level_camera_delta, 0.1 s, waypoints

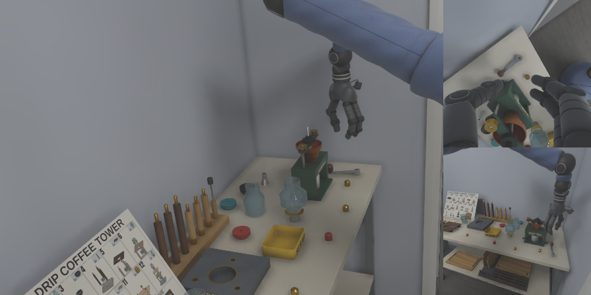R 347 651 1642, 1 100 0, 46 0 -89, 54, tips 0 -39 176, 15 37 178, -15 38 178. Base. Camera 1620, -5 37 93, 99 13 0

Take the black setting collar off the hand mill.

R463461485499473500501t500500500i500500500m500500500 B500501500
